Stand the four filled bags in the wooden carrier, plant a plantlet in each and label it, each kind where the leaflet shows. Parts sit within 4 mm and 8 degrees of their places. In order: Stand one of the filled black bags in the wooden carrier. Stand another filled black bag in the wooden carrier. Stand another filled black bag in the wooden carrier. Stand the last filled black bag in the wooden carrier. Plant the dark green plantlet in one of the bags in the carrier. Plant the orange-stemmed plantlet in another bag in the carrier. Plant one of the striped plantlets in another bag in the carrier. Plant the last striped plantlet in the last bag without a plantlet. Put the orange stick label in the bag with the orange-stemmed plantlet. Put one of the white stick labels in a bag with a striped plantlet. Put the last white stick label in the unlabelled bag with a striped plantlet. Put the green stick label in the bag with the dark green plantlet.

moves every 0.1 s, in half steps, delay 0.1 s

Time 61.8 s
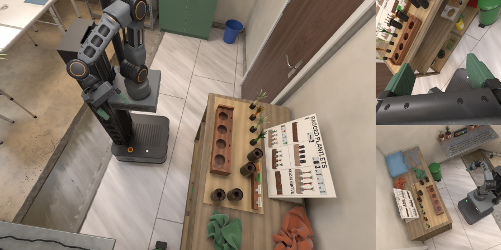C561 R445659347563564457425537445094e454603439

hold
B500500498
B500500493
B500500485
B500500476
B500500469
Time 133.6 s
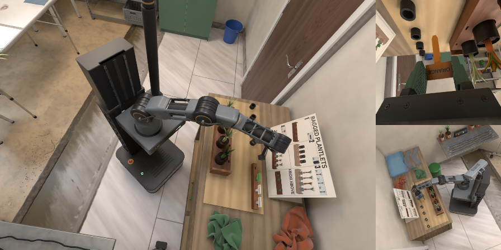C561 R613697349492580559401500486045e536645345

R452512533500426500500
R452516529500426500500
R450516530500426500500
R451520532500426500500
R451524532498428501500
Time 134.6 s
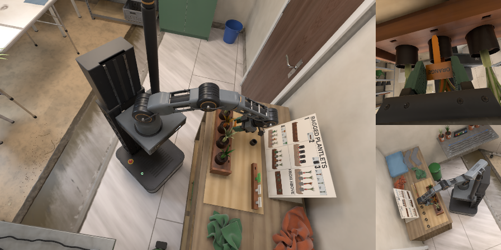C561 R591708365441580514478500403045e539644363

hold
hold
R500514500500502500500
R500528500500504500500
R500534500
R500532500
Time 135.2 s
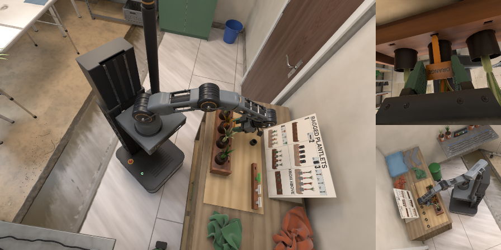C561 R591712364441580514476500403045e540646363

R500530500
R500528500500500500515
R500516500500500500510
hold
hold
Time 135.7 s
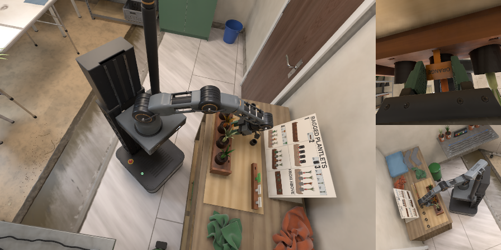C561 R591718364441580514476500403045e541648363

hold
hold
R500500500
hold
hold
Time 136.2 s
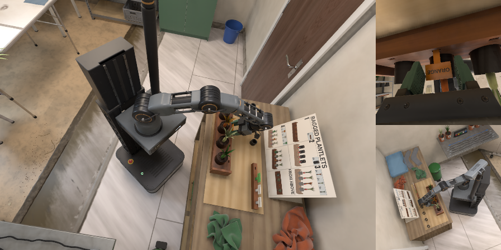C561 R591718365441580514476500403055e541648363

R512482497
R526464493500504500500
R538452485500520500500
R542446477500540500497
R541454461500556500507
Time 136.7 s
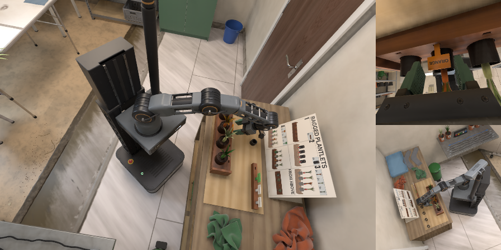C561 R597710362443580520466500406055e543654359

R534468447500568500500
R526484438501574502500
R520496435503576501500
R516502437502576499500
R513504436500576500500
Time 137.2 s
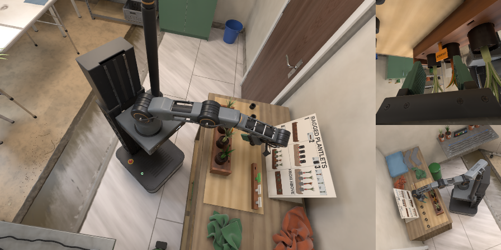C561 R605705347467580551416500446052e540653345

R515504438500574500500
R516506437500574500500
R515504435498574501500
R514504434498574501500
R514504434500574500500
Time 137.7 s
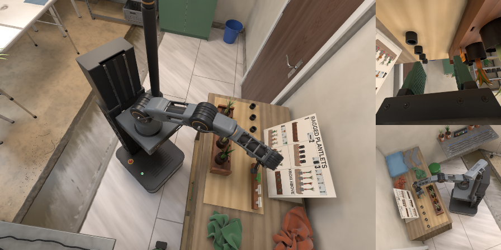C561 R608706332503580560400500506052e533644337

R514506434500574500500
R513506432499574498500
R514506429499574498500
R511506426500574500500
R512510423498574501500
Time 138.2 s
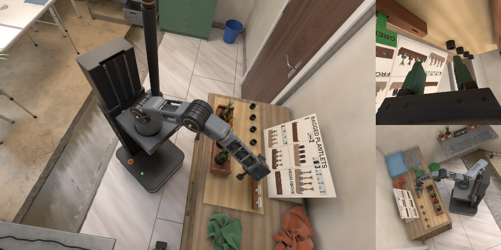C561 R612708311545580541433500574052e524634332

R510512420498574501500
R509512418500574500500
R508514416500572500500
R507514419498564501500
R505512435498548501500
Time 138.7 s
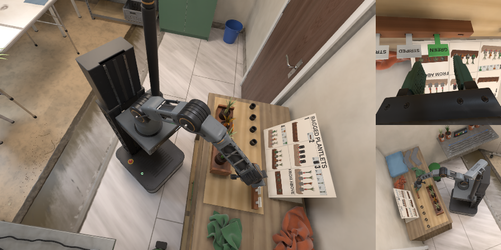C561 R614711291560580507489499599052e522633331

R504508455499532498500
R502504477499516498500
hold
hold
hold
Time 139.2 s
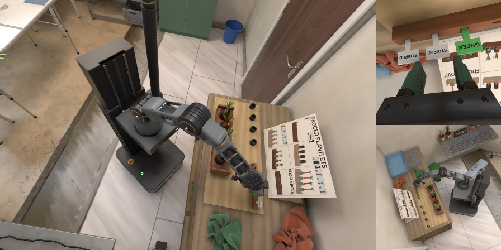C561 R615713281560580491516500599052e523636330

R503514501
R507528500
R509536499
R509534499
R506530498
